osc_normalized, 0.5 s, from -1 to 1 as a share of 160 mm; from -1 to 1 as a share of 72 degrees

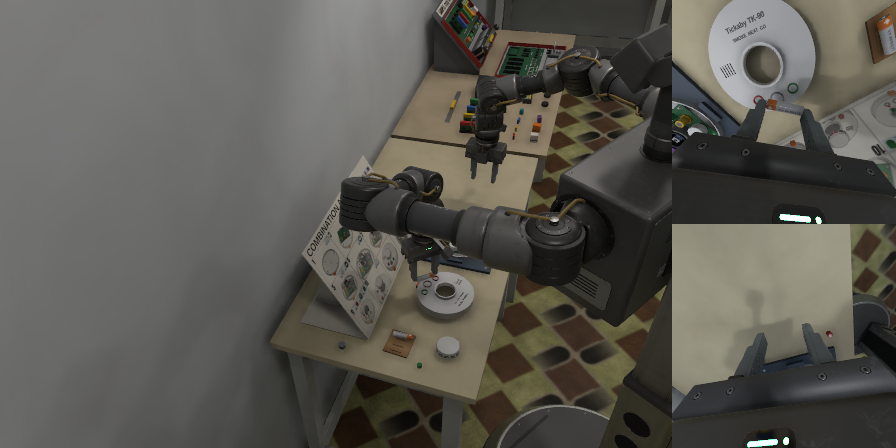R 626 -221 100, 0 1 -100, -91 -42 0, 50. L 465 180 77, 0 1 -100, 29 96 0, 49. Base. Camera -350 964 1227, 64 -41 -65, -60 -79 -9

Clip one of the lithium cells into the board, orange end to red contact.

[0.139, -0.279, 0.033, 0.000, 0.000, 0.000, 0.08, 0.327, -0.628, 0.035, 0.001, -0.007, 0.344, 0.28, 0.000, 0.000, 0.000]
